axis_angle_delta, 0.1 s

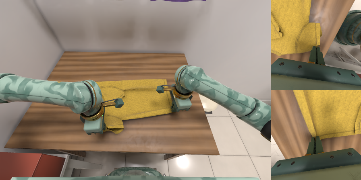R 417 -183 65, -7 -1 -100, 99 9 -7, 4. L 319 132 104, -6 -1 -100, -99 -9 6, 2. Base. Head 0 54. Camera 173 0 561, 58 0 -81, 0 -100 0

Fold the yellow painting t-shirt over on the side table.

right position: 0.3 0.0 0.4; rotation: -0.24 0.97 0.00 2.1; gripper: 0.2
left position: 1.1 0.1 1.5; rotation: 0.00 1.00 0.00 2.5
base: 0.0 0.0 0.0
